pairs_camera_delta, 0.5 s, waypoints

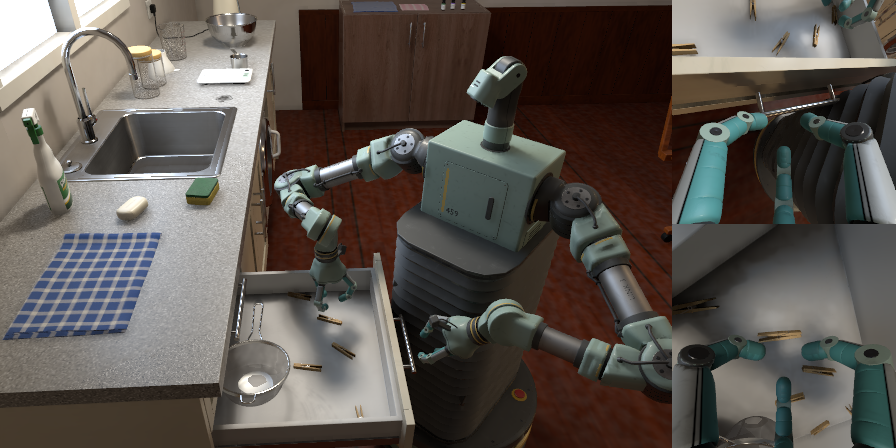R -15 211 1387, 6 85 52, 57 40 -72, 44, tips 0 -30 133, 26 15 133, -26 15 133. L 224 293 1223, -54 39 75, -26 -92 30, 44, tips 0 30 147, 26 -15 147, -26 -15 146. Camera 1039, 0 -82 -57

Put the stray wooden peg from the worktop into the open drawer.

R: position x=+0 y=-90 z=-63 rotation rx=-4.1 ry=+2.7 rz=-4.4 grip=+2 thumb thumb_x=+0 thumb_y=-1 thumb_z=+0 index index_x=+1 index_y=+1 index_z=+0 middle middle_x=-1 middle_y=+1 middle_z=+0 | L: position x=+0 y=+0 z=+0 rotation rx=+0.1 ry=+0.0 rz=-0.2 grip=+1 thumb thumb_x=+0 thumb_y=+0 thumb_z=-1 index index_x=+0 index_y=+0 index_z=+0 middle middle_x=-1 middle_y=+0 middle_z=+0
